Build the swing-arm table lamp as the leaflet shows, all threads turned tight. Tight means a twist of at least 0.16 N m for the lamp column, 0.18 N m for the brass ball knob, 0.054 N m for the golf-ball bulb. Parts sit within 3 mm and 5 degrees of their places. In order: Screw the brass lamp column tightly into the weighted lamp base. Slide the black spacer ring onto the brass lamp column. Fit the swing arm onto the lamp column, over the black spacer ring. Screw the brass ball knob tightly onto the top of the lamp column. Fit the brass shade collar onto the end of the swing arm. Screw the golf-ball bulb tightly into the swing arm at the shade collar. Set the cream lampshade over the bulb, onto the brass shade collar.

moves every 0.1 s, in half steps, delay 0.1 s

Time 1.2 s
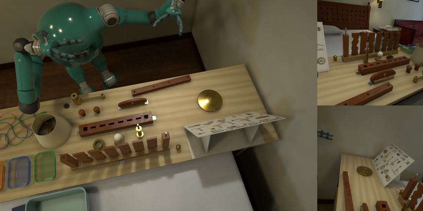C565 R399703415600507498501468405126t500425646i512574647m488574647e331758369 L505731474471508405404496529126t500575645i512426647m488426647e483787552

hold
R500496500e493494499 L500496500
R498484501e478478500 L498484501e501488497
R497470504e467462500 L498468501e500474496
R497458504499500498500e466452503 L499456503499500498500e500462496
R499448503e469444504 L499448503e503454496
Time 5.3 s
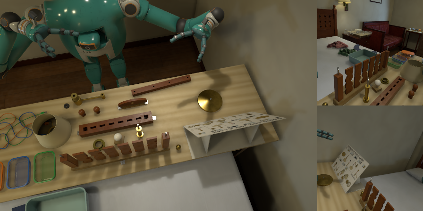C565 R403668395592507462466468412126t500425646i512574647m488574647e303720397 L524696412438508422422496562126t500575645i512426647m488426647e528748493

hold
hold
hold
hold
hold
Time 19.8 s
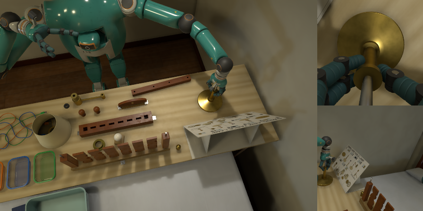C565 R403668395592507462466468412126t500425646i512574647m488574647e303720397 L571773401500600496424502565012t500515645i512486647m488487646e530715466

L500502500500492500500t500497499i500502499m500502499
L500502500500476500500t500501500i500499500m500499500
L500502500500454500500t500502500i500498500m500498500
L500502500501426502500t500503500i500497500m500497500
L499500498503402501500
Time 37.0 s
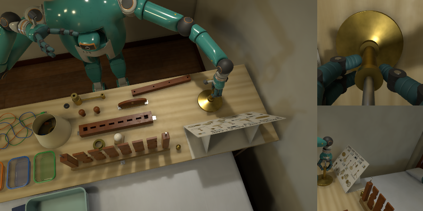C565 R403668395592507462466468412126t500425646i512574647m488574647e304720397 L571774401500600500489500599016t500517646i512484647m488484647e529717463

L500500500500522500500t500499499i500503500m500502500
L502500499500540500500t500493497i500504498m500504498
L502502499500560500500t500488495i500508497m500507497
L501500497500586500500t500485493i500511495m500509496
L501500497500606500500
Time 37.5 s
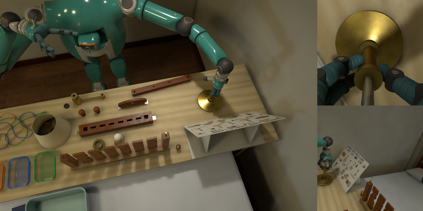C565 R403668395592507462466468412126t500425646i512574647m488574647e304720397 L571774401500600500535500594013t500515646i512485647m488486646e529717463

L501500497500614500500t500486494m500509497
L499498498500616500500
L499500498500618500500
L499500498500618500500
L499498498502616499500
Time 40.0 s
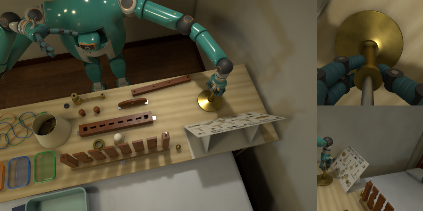C565 R403668395592507462466468412126t500425646i512574647m488574647e304720397 L571774401500600500424500565012t500515645i512486646m488486646e529715463

hold
L500500500499496498500t500490496i500508497m500507497
L500500500499492498500t500496499i500503499m500502499
L500498500500476500500t500501500i500499500m500499500
L502498499500454500500t500502500i500498500m500498500
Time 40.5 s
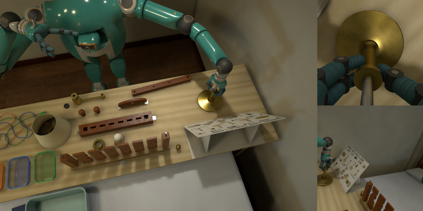C565 R403668395592507462466468412126t500425646i512574647m488574647e304720397 L571774401501600500419501558014t500516646i512485647m488485646e529715464

L501500497500422500500t500503500i500497500m500497500
L499500498500396500500i500497500
L499500498500384500500i500498500
L499500498498380501500
L499502498498380501500e497510499
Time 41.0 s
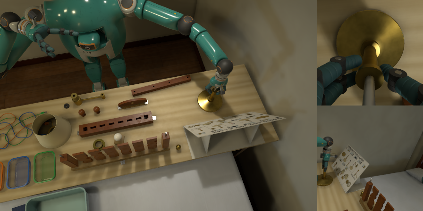C565 R403668395592507462466468412126t500425646i512574647m488574647e304720397 L571774401500600500402501481020t500519646i512482647m488482646e529715463

L500502500500380500500
L500500500500380500500
L502500499500382500500m500499500
L502500499500382500500t500501500
L502500499500382500500
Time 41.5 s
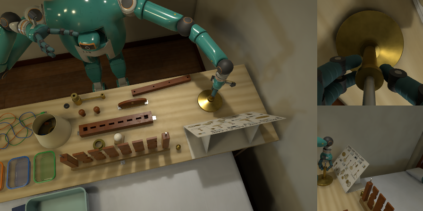C565 R403668395592507462466468412126t500425646i512574647m488574647e303721397 L571774401500600500484500401021t500519646i512482647m488481647e528716462

L502500499500380500500
L500500500500380500500
L500500500499380498500
L501498502499382498500
L501500502498382501500
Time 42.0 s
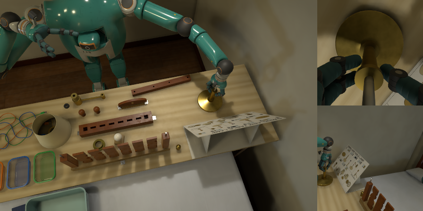C565 R403668395592507462466468412126t500425646i512574647m488574647e303720397 L571774401501600500574499433022t500520646i512482647m488481647e528716462

L501500502498380501500
L500500500500380500500
L500500500500380500500
L498500501500382500500
L499500503500382500500
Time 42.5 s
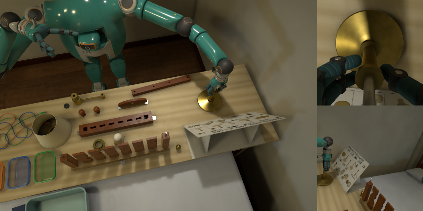C565 R403668395592507462466468412126t500425646i512574647m488574647e303720397 L571774401501600500589500547022t500520646i512482647m488481647e529717462

L501500502500380500500
L500500500498380501500
L497500499498382501500
L498500501500388500500
L500500500500430500500
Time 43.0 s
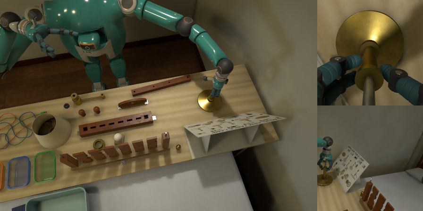C565 R403668395592507462466468412126t500425646i512574647m488574647e303720397 L571774401500600500500500600022t500520646i512482647m488481647e529717463

L500500500500474500500
hold
hold
L500500500500502500500t500495500i500504500m500504500
L500500500500506500500t500494500i500505500m500505500
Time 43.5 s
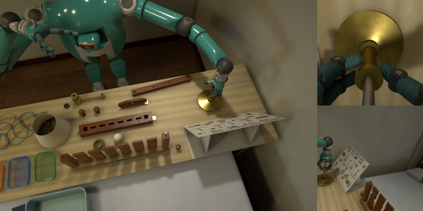C565 R403668395592507462466468412126t500425646i512574647m488574647e303720397 L571774401500600500489500599020t500519646i512482647m488482647e529717463

L500500500500514500500t500494500i500505500m500505500
L500500500500522500500t500499499i500505500m500505500
L500500500500540500500t500493497i500505498m500504498
L502500499500560500500t500482492i500512495m500511495
L502500499500584500500t500473486i500519491m500518492
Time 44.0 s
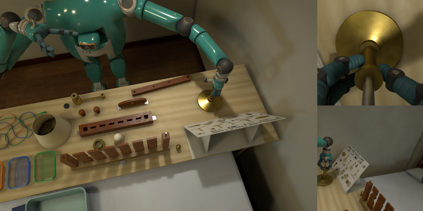C565 R403668395592507462466468412126t500425646i512574647m488574647e303720397 L571774401500600500520500598013t500516646i512486647m488486646e529717463

L502500499500604500500t500471484i500521490m500520491
L501498497500612500500i500522490
L499498498500614500500t500473485m500521491
L499498498500614500500
L499498498500614500500i500521490
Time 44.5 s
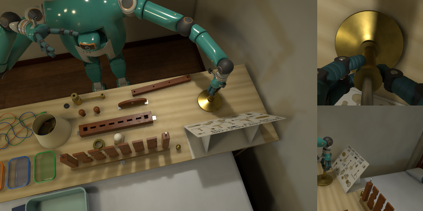C565 R403668395592507462466468412126t500425646i512574647m488574647e303720397 L571774401500600500589500545011t500514645i512487646m488486646e529716463

L499498498502616499500
L499498498502616499500
L497500499500614500500
L497502499500614500500
L497502499500616500500
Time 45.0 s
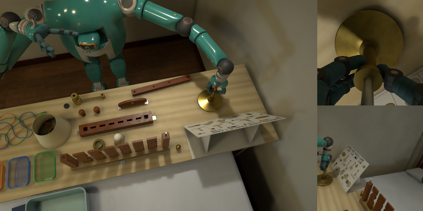C565 R403668395592507462466468412126t500425646i512574647m488574647e303720397 L571774401500600500583500444011t500514645i512487646m488487646e528716462

L496504500502612499500
L496504502502594499500
L498504501500572500500
L498504501500564500500
L498504501500562500500
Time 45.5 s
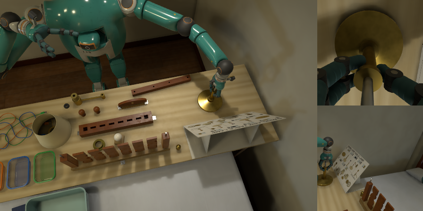C565 R403668395592507462466468412126t500425646i512574647m488574647e303720397 L571774400500600500512500401011t500514645i512487646m488487646e528716462

L499504503500560500500
L499504503502560499500
L499504503502560499500
L499504503500558500500
L500500500500496500500
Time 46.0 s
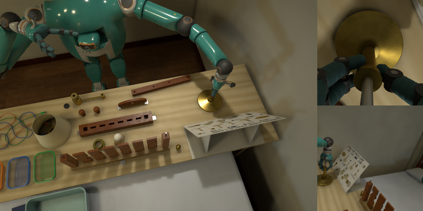C565 R403668395592507462466468412126t500425646i512574647m488574647e303721397 L571775400501600500453500412010t500514645i512487646m488487646e529716463

hold
R500500500 L500500500500486500500
hold
hold
L499502503500532500500
L498502505500564500500
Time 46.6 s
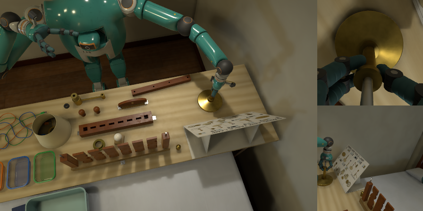C565 R403668395592507462466468412126t500425646i512574647m488574647e303720397 L571774400501600500461500408010t500514645i512487646m488486646e529715462

L496504506500572500500
L499504507500564500500
L500504504500540500500t500473486i500523489m500517492
L500502504500516500500
hold
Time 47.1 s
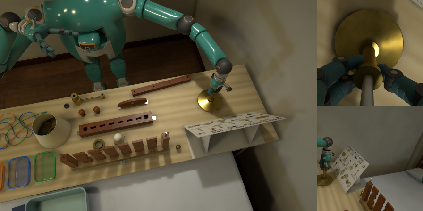C565 R403668395592507462466468412126t500425646i512574647m488574647e303721397 L570775401501600499422500438010t500514645i512485647m488490645e530715464

hold
L502502504500512500500i500525488
L502502504502522499500
L502502504502524499500
L502502504501522502500
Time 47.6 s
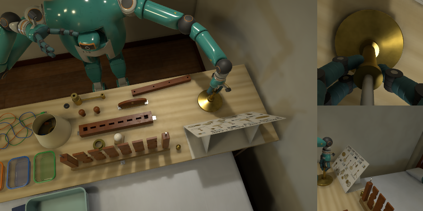C565 R403668395592507462466468412126t500425646i512574647m488574647e303721397 L570775401501600499417500444010t500514645i512485647m488491645e530715465

Lm500513493
hold
L501502502500502500500
hold
hold
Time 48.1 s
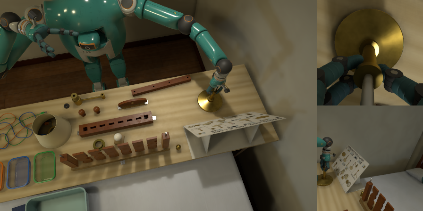C565 R403668395592507462466468412126t500425646i512574647m488574647e303720397 L570775401500600499412500453009t500514645i512484647m488492645e530715465

L503502501500512500500
L503502501500522500500i500527487m500511494
L503502501500524500500
L503502501500522500500
hold
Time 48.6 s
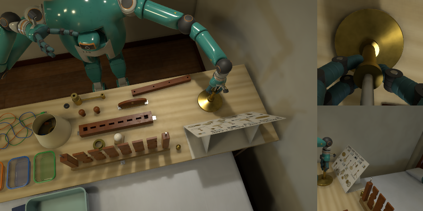C565 R403668395592507462466468412126t500425646i512574647m488574647e303721397 L570775402500600499407500463009t500514645i512484647m488493644e530715465

L503502501502506499500m500509496
hold
hold
Lt500481491i500518492m500504498
Lt500495500i500505500m500487505
Lt500526507i500475506m500470508
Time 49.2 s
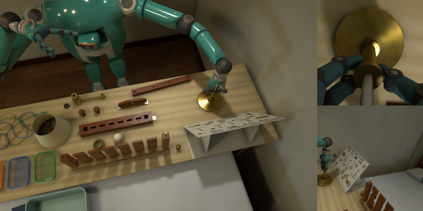C565 R403668395592507462466468412126t500425646i512574647m488574647e303721397 L570775402501600500405501468010t500514645i512483647m488492645e530715465

L502502499t500552503i500458504m500443504
Lt500550500i500449498m500447498
Lt500535495m500464495
Lt500518495i500479495m500481495
Lt500508497
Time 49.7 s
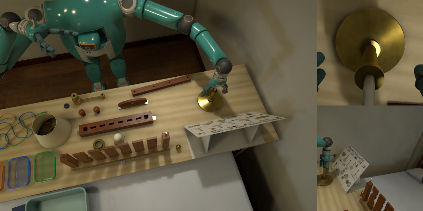C565 R403668395592507462466468412126t500425646i512574647m488574647e304720397 L570775402501600500405501469119t500568648i512433649m488432648e530715465

Lt500505498
L500494500t500494499i500508500m500508500
L500480500t500489500i500512500m500512500
L500464500t500488499i500510499m500511499
L500450500t500491499i500509499m500510499
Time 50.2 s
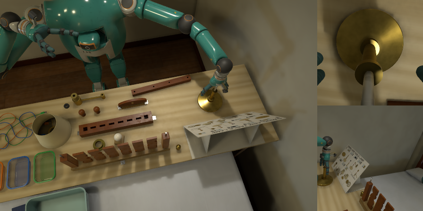C565 R403668395592507462466468412126t500425646i512574647m488574647e303720397 L570771402501600500405501469108t500563646i512438647m488438647e530713465

L500436500t500494500i500510500m500511500
L497426499t500495500i500511500m500513500
L488420499500502500500t500495500i500511500m500513500
L475420499500506500500t500494500i500511498m500512495
L454424498501510502500t500492500i500511493m500512489
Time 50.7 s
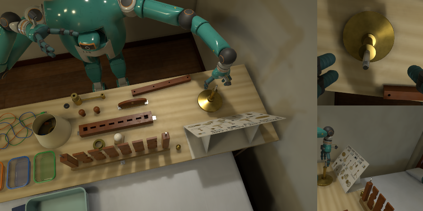C565 R403668395592507462466468412126t500425646i512574647m488574647e303720397 L569753402501600499405501470085t500555646i512451647m488454646e530707465

L431432495501514502500t500491500i500512488m500513485
L412444493500516500500t500491497i500512486m500510489
L399456493500516500500t500491493i500505492m500503494
L387466492501518502500t500491489i500503495m500502498
L381476493501518502500t500488486i500502498
